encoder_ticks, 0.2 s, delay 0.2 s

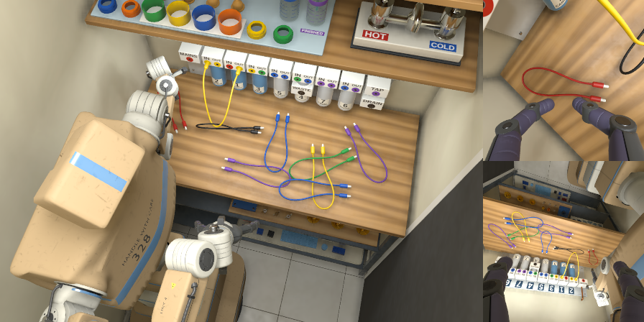R joints 119 11 -81 100 -65 33 4, 297 38 536, -10 47 -87, -98 -21 0, 126, tips 0 -74 146, 0 74 147. L joints -9 1 97 113 33 -101 4, -97 618 183, -7 27 -96, 66 -71 -25, 22, tips 0 20 146, 0 -19 147. Torso joints 753. Base. Camera 473 -274 1622, -15 41 -90, 97 23 -6
3399,2176,1125,3184,1303,2418,2098,126,0,-74,146,0,74,147,1949,2062,3152,3336,2420,896,2098,22,0,20,146,0,-19,147,753,0,0,2048

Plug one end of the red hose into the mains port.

3400,2175,1125,3184,1303,2418,2098,126,0,-74,146,0,74,147,1915,2034,3116,3304,2534,852,2432,22,0,19,146,0,-19,147,753,0,0,2048
